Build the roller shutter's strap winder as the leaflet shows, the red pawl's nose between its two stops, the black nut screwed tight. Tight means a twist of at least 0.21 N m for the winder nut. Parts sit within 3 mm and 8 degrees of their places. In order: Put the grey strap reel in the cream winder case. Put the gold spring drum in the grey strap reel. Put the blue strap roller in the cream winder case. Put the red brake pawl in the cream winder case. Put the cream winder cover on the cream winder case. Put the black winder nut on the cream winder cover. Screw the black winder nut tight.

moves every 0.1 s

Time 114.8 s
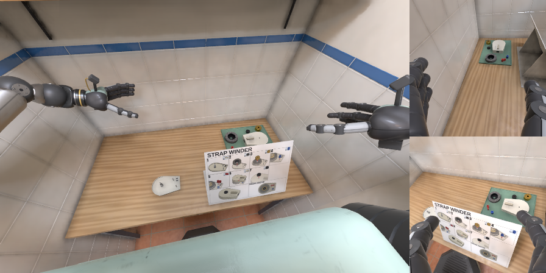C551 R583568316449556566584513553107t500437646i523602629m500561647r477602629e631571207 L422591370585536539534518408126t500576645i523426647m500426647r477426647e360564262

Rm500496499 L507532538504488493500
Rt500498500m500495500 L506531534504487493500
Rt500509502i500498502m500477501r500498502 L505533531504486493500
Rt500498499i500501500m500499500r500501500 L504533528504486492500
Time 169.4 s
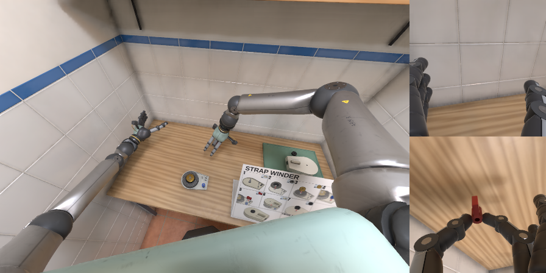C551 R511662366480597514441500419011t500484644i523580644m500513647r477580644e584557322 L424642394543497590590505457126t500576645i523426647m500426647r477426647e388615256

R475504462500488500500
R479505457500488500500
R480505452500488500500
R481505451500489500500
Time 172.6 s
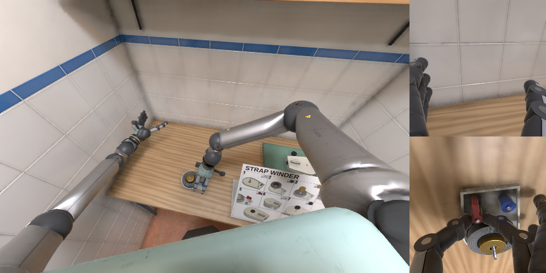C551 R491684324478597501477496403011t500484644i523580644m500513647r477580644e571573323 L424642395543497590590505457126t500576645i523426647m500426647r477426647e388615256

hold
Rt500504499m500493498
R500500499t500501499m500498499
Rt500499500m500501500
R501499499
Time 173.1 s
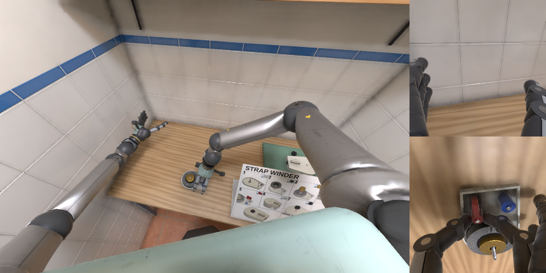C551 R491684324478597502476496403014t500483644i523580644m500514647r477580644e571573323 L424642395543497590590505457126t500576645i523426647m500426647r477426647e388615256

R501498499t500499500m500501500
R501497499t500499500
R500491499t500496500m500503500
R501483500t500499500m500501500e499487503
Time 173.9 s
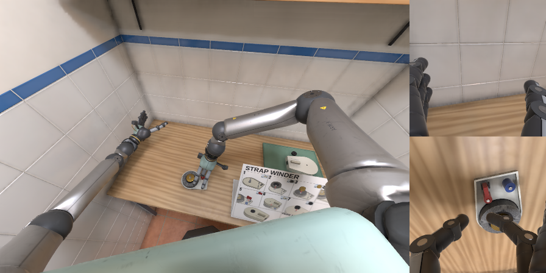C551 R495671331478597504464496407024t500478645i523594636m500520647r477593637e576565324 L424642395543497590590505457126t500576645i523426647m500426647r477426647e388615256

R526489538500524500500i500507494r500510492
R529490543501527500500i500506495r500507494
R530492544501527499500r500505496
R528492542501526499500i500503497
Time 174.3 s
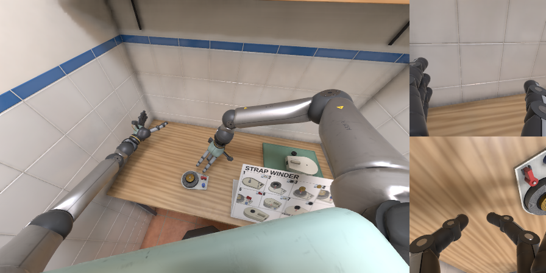C551 R508667350482598513430497429025t500478645i523602630m500520647r477602630e584563321 L424642395543497590590505457126t500576645i523426647m500426647r477426647e387615256

R529492543501527500500e507494498
R529492541501527500500i500501499
R530493537501527499500i500504496
R532494531501527499500i500504496
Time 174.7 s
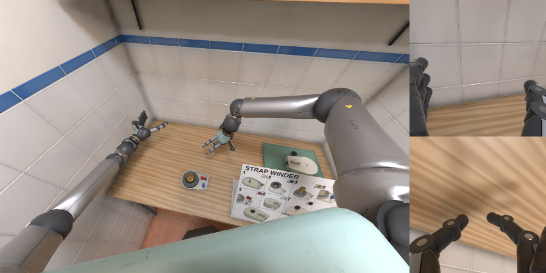C551 R521664368489598519407497463025t500478645i523600631m500520647r477602629e588561320 L424642394543498590590505457126t500576645i523426647m500426647r477426647e387615256

R535495523501526499500
R538496516501527500500i500502498
R541497507501527500500
R544498500501527499500
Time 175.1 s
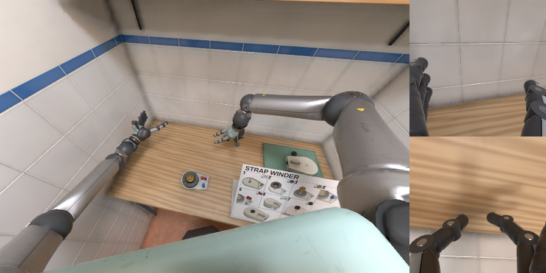C551 R539663374498597523400497504025t500478645i523599632m500520647r477602629e594562317 L424642394543497590590505457126t500576645i523426647m500426647r477426647e387615256

R546499492501526499500e520499489
R548500486501527499500e522498487
R550501483501527499500
R550501482500527499500
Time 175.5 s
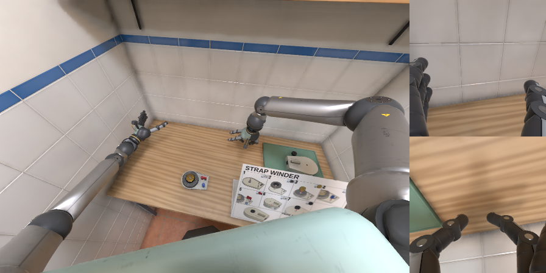C551 R561663368509597522410498544025t500478645i523599632m500520647r477602629e605561310 L424642394543497590590505457126t500576645i523426647m500426647r477426647e387615256

R550501483500527499500
R549501483500526499500
R550501482500527500500
R549501482500527500500
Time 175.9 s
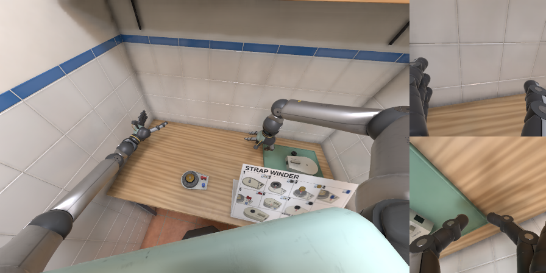C551 R583664361517597516435498576025t500478645i523599632m500520647r477602629e615561301 L424642395543498590590505457126t500576645i523426647m500426647r477426647e387615256

R550501482500527499500e515498484
R550501483500527499500e513495486
R550500483500527499500e512497486
R549500483500526499500
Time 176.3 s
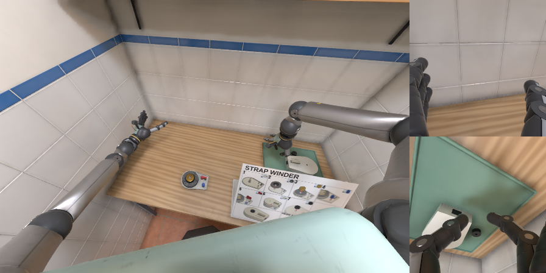C551 R605665353523597507472499596025t500478645i523599632m500520647r477602629e622560293 L424642395543498590590505457126t500576645i523426647m500426647r477426647e387615256

R551501482500527499500
R548501483500526500500
R546500484499525500500
R541500486499522499500
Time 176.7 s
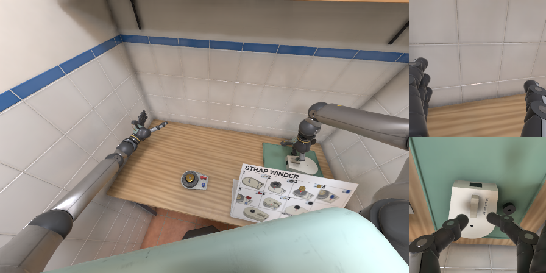C551 R626665346523597497510500599025t500478645i523599632m500520647r477602629e626560286 L424642395543498590590505457126t500576645i523426647m500426647r477426647e387615256

R531500489500517499500
R519499492500511499500
R508498496500505499500
R502499498
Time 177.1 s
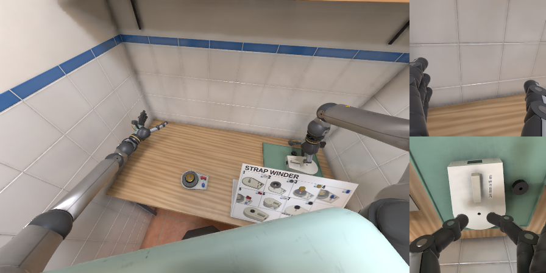C551 R634666343524597494524500597025t500478645i523599632m500520647r477602629e627560284 L424642395543498590590505457126t500576645i523426647m500426647r477426647e387615256

hold
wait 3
R498498499
hold
R498498499
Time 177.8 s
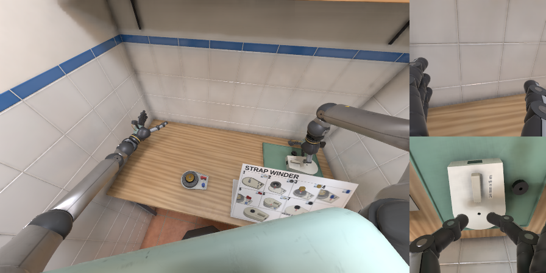C551 R634666343524597494524500597025t500478645i523599632m500520647r477602629e627560284 L424642395543498590590505457126t500576645i523426647m500426647r477426647e387615256

hold
hold
hold
R499505499
R499512500501500500500
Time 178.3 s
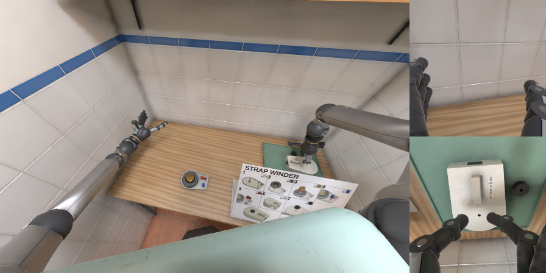C551 R633668344524597494524500597025t500478645i523599632m500520647r477602629e627561285 L424642395543498590590505457126t500576645i523426647m500426647r477426647e387615256

R499517500
R499519499
R499517499
R499514499
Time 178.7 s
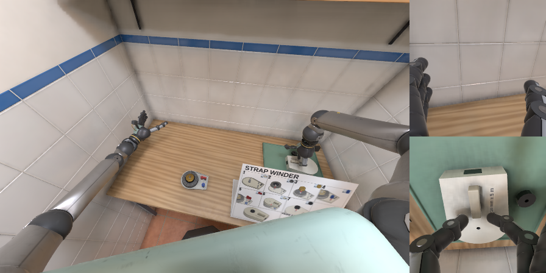C551 R633676344524597494524500597025t500478645i523599632m500520647r477602629e625564287 L424642395543498590590505457126t500576645i523426647m500426647r477426647e387615256

R499508498
hold
hold
hold
R501499499t500502500m500498499
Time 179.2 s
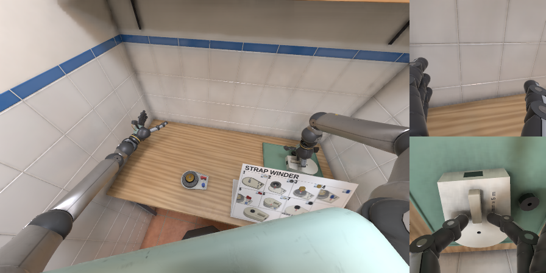C551 R633677344524597495524500597025t500478645i523599632m500520647r477602629e625565287 L424642395543498590590505457126t500576645i523426647m500426647r477426647e387615256

R501500499t500504499m500492497r500499501
Rt500500501m500498500r500501500
Rt500503501m500496501
Rt500504500m500498501
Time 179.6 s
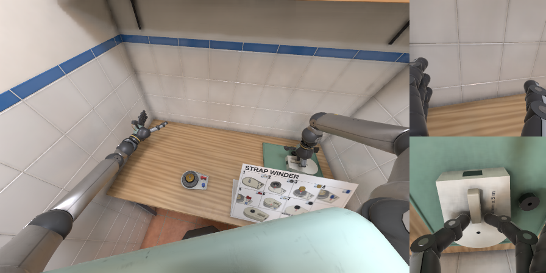C551 R634678344524597494524500597019t500480645i523599632m500516646r477603629e625565287 L424642395543498590590505457126t500576645i523426647m500426647r477426647e387615256

R500499499t500505500m500496500
Rt500505500m500495500
Rt500505500m500495500
Rt500503499m500496498
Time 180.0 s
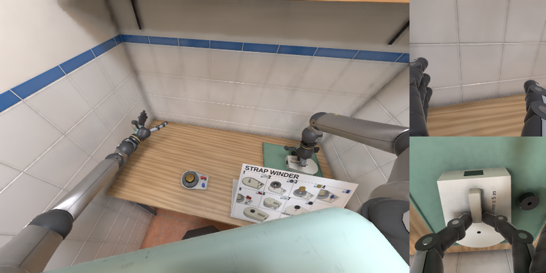C551 R634678344524597494524500597011t500484645i523599632m500513647r477602630e625565287 L424642395543498590590505457126t500576645i523426647m500426647r477426647e387615256

Rt500513494i500501499m500480490r500499501
Rt500522489i500498502m500467480r500496504
R499498498t500526485i500495504m500462474r500493506
R499491498t500523487i500494505m500466478r500492506
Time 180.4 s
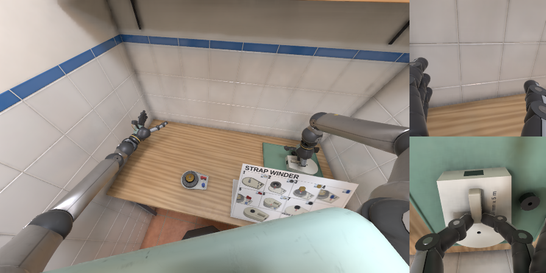C551 R634677344524597494524500597008t500486644i523596635m500511646r477597634e625565287 L424642395543498590590505457126t500576645i523426647m500426647r477426647e387615256

R499483499t500518491i500493505m500473485r500493505
R496474500500498500500t500511495i500493505m500481491r500493505e503488498
R491469501500496500500t500512495i500496503m500479490r500493504
R481469504500491500500t500515493m500476487r500493504
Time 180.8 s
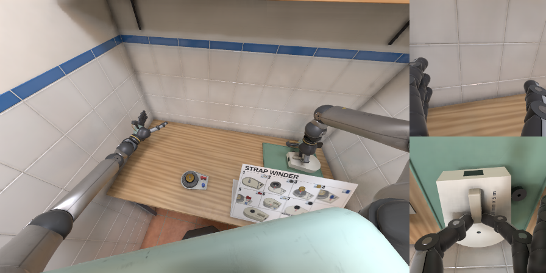C551 R631667345524597496519499598008t500485644i523588641m500511646r477588640e627561285 L424642395543497590590505457126t500576645i523426647m500426647r477426647e387615256

R472476506500486500500t500519492m500472485r500495503
R461483510500481500500t500521490m500469482r500494503
R454491512499477500500t500524488m500466478
R449494513499474500500t500526486m500462475
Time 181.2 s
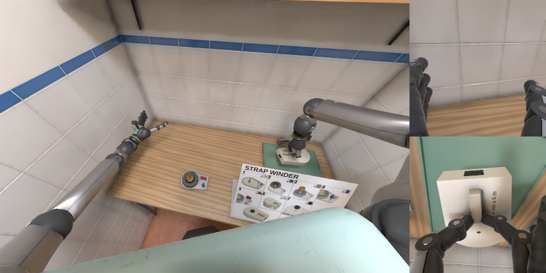C551 R614661350524597503488500599008t500486644i523588641m500511646r477581644e626559287 L424642395543498590590505457126t500576645i523426647m500426647r477426647e387615256

R448495513500474500500r500497501
R448496513500474501500r500497501e485500520
R449496513500474501500r500497501e483498522
R450495513500474500500
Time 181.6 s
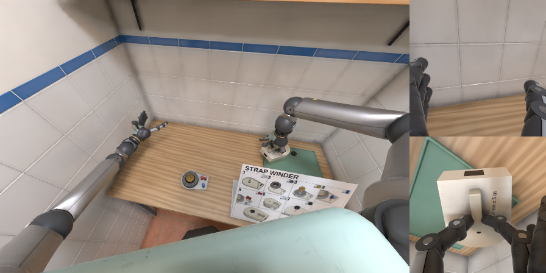C551 R592659356521597512451500587007t500486644i523588641m500511646r477578645e620559295 L424642395543498590590505457126t500576645i523426647m500426647r477426647e387615256

R449495513500474500500
R449495513500474500500
R451496513500475500500
R449495513500474501500
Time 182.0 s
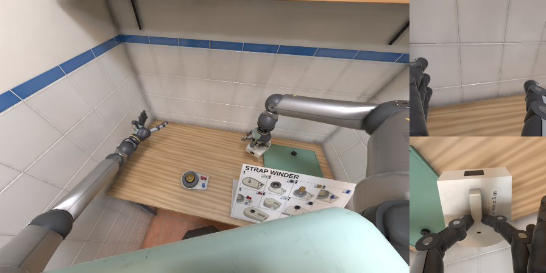C551 R569658363515597519421500561007t500486644i523588641m500511646r477578645e612560304 L424642395543498590590505457126t500576645i523426647m500426647r477426647e387615256

R450495513500474501500e473497522
R450496514500474500500
R450496513500474500500
R450496511500474501500
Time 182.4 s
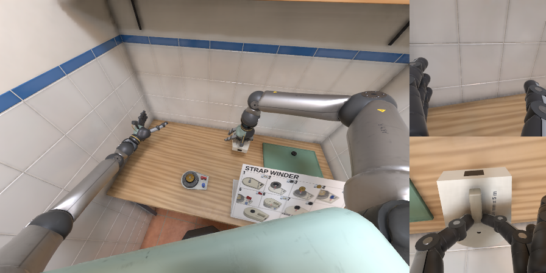C551 R547656369506597523403500525007t500486644i523588641m500511646r477578645e601559313 L424642394543498590590505457126t500576645i523426647m500426647r477426647e387615256

R453496509500474501500
R454496504500474500500
R457497497500474500500e477496512
R459499489500474501500
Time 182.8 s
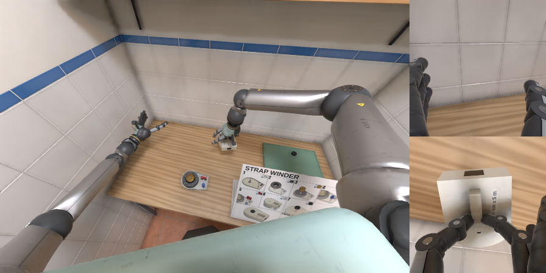C551 R527655370496597523401500485007t500486644i523588641m500511646r477578645e591558319 L424642394543497590590505457126t500576645i523426647m500426647r477426647e387615256

R462501482500474501500
R465502474500474501500
R469503467500474500500
R471504461500474500500
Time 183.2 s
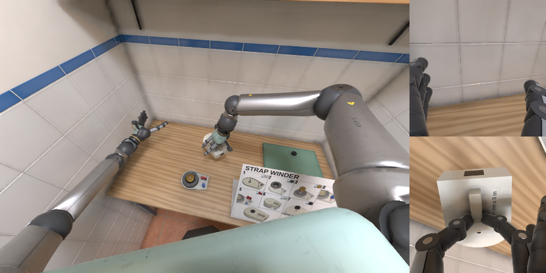C551 R511657358487597520415500448007t500486644i523588641m500511646r477578645e586559321 L424642394543497590590505457126t500576645i523426647m500426647r477426647e387615256

R473504457500474500500
R474504456500474501500e490501503
R473505455500474501500
R473504455500474500500
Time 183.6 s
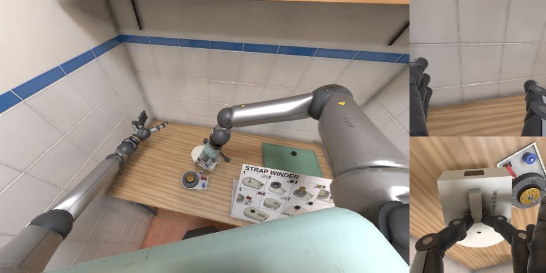C551 R499659339480597514442500419007t500486644i523588641m500511646r477578645e582560322 L424642394543497590590505457126t500576645i523426647m500426647r477426647e387615256

R474505457499475500500
R475505460499476500500
R480506466500480500500
R486508475500485501500
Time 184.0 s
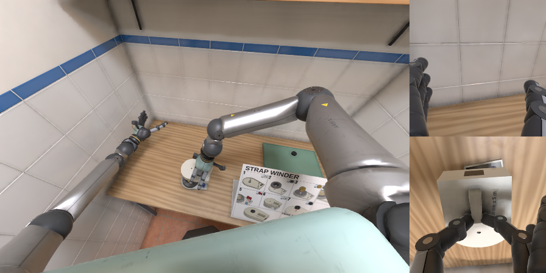C551 R489662323477597507472500404007t500486644i523588641m500511646r477578645e574562324 L424642395543497590590505457126t500576645i523426647m500426647r477426647e388615256

R492508484499489501500
R497505493
hold
R501499499500500500500
hold
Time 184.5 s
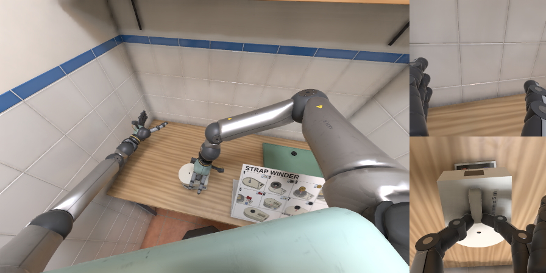C551 R487664320476597504479499402007t500486644i523588641m500511646r477578645e572564325 L424642395543497590590505457126t500576645i523426647m500426647r477426647e388615256

hold
hold
hold
R502500499
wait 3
R500502499501500501500
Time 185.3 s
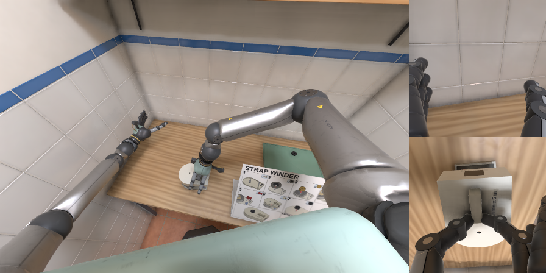C551 R487664320476597504479499402007t500486644i523588641m500511646r477578645e572565325 L424642395543497590590505457126t500576645i523426647m500426647r477426647e388615256

R500507499501499502500
R500510499e500506499
R501511499501500501500e499506499
R501511499e498506499
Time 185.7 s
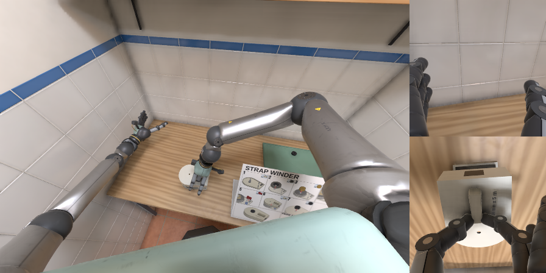C551 R487669320474597505480500402007t500486644i523588641m500511646r477578645e573567324 L424642395543497590590505457126t500576645i523426647m500426647r477426647e388615256

R501512499
R500511499
R501510499
R501509499
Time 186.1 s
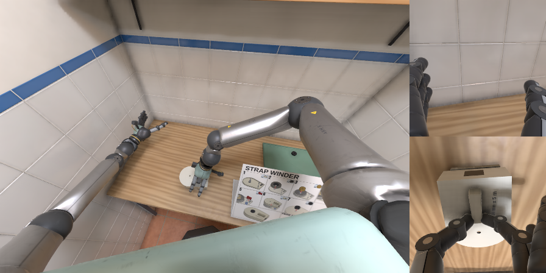C551 R487674320474596506480500402007t500486644i523588641m500511646r477578645e572570324 L424642395543497590590505457126t500576645i523426647m500426647r477426647e388615256

R501508499
R501508499
R500508499
hold
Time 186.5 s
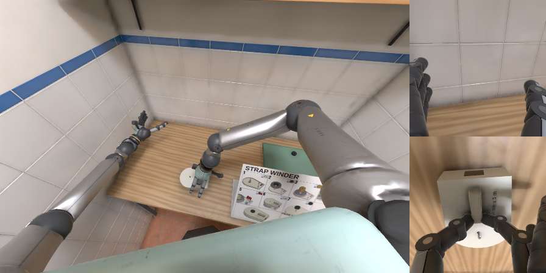C551 R487678320474596506480500402007t500486644i523588641m500511646r477578645e572573323 L424642395543497590590505457126t500576645i523426647m500426647r477426647e388615256

R501500499
R501499499
hold
Rt500519491m500470483
R501500499t500507498m500489496
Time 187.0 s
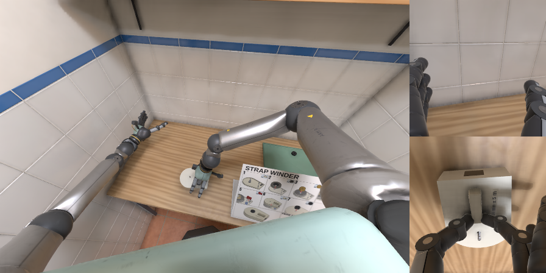C551 R487678320474596506480500402008t500486644i523588641m500511646r477578645e572573323 L424642395543497590590505457126t500576645i523426647m500426647r477426647e388615256

Rt500499500m500500501
Rm500501500
Rt500499499
R500498499m500500499
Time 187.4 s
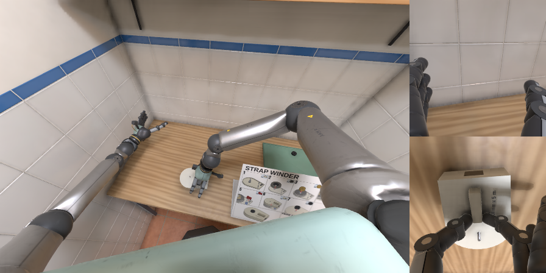C551 R487679320474596506480500402012t500484645i523588641m500513647r477578645e572573323 L424642395543497590590505457126t500576645i523426647m500426647r477426647e388615256

R500497499t500498499m500502499
R500491499t500494500i500505497m500506499r500508496
R501483500t500497501i500507495m500504500r500512494
R503476504t500495501i500506496m500505501r500514492
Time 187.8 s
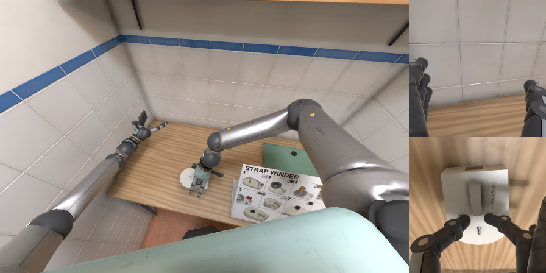C551 R487675320474596506480500402020t500480644i523591639m500517646r477584642e573571323 L424642395543497590590505457126t500576645i523426647m500426647r477426647e388615256

R506473510500502500500t500493501i500505496m500507501r500513492
R514478524499505499500t500490500i500505496m500509500r500512492
R520488537499507498500t500493500i500506495r500509493e512483500
R523492544499508498500i500507494r500506495
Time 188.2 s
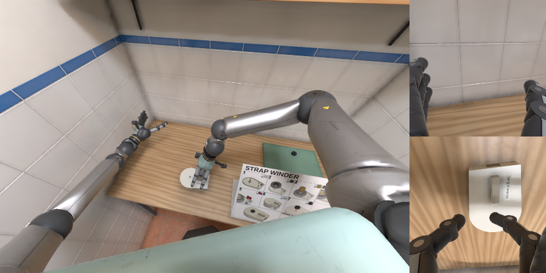C551 R492666330476597507474500404035t500472645i523597634m500525646r477600632e577563324 L424642395543497590590505457126t500576645i523426647m500426647r477426647e388615256

R525494546499509498500m500502500
R525495545500509498500r500504496
R525494547500508498500
R525493547499508498500i500501499
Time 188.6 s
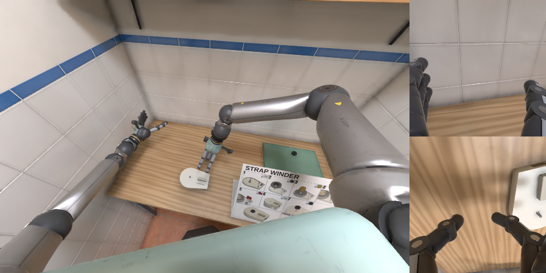C551 R503663351479598508461500408038t500471645i523602630m500527646r477599632e582560322 L424642395543497590590505457126t500576645i523426647m500426647r477426647e387615256

R525494544499509498500r500502498
R526495541500509498500
R528496537500509497500
R533497531499509497500r500502498e497495501
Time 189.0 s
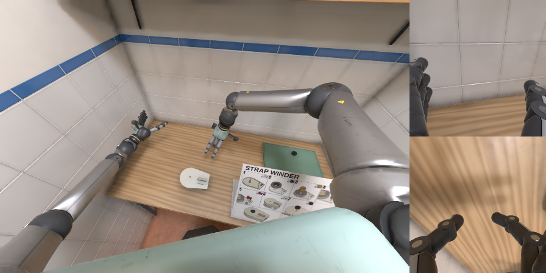C551 R515661370484598509449500414038t500471645i523603629m500527646r477598633e581558322 L424642394543498590590505457126t500576645i523426647m500426647r477426647e387615256

R535498523499508498500
R539499516500508499500
R544501509499509498500r500503498
R548502502499509498500
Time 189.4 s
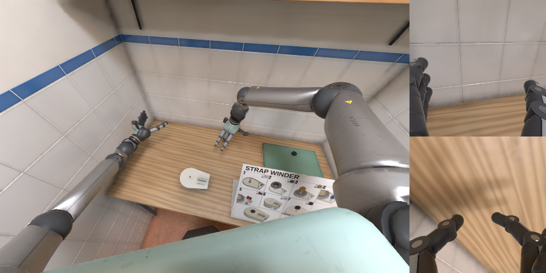C551 R533661378488599509438499421038t500471645i523603629m500527646r477596635e587558321 L424642394543497590590505457126t500576645i523426647m500426647r477426647e387615256

R550502496499508499500r500504497
R551503492498508499500r500505496
R551503491498509499500e523497488
R552503492498509498500e521499487
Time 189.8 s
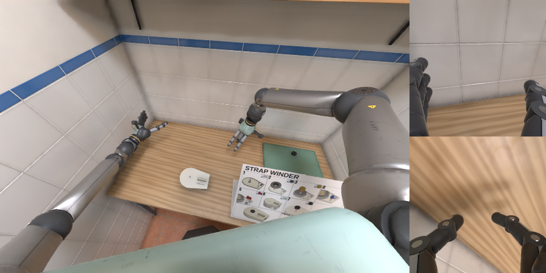C551 R555663376490599508429498430038t500471645i523603629m500527646r477601630e599557314 L424642394543497590590505457126t500576645i523426647m500426647r477426647e387615256

R552503492499509498500e521500487
R552504491499509498500
R553503491498508499500
R553503491498508499500
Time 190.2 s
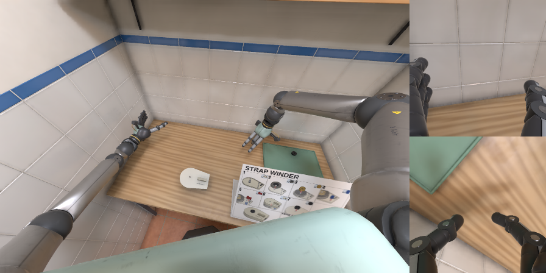C551 R578665373493600506420498440038t500471645i523603629m500527646r477603629e609557307 L424642394543497590590505457126t500576645i523426647m500426647r477426647e387615256

R551504491498509498500
R551503492498509498500
R552503492498509498500
R551503492499508498500
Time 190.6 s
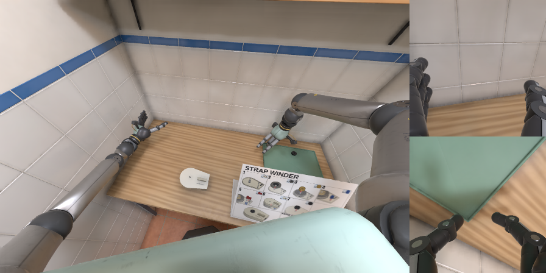C551 R601667369496600504413499452038t500471645i523603629m500527646r477603629e615558301 L424642395543498590590505457126t500576645i523426647m500426647r477426647e387615256

R551503492499508499500
R552502492498509499500
R549502492498508498500e496502502
R546502492499508498500
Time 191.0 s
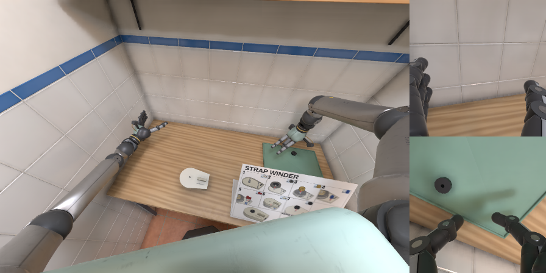C551 R624669366498600501407499463038t500471645i523603629m500527646r477603629e616560299 L424642395543498590590505457126t500576645i523426647m500426647r477426647e387615256

R541501494499507498500
R531501494499505499500
R521500496500503499500
R510499497500502499500
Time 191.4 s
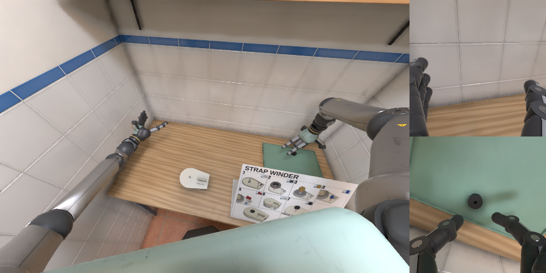C551 R639670364499600500404499471038t500471645i523603629m500527646r477603629e615563301 L424642395543498590590505457126t500576645i523426647m500426647r477426647e387615256

hold
hold
R499498499
hold
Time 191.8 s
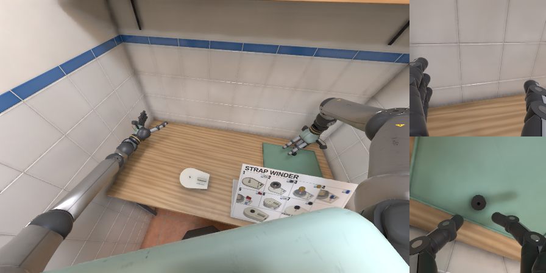C551 R640670364500600500404500471038t500471645i523603629m500527646r477603629e614563301 L424642395543498590590505457126t500576645i523426647m500426647r477426647e387615256

R499501499
R498506499
R498512499
R498518500
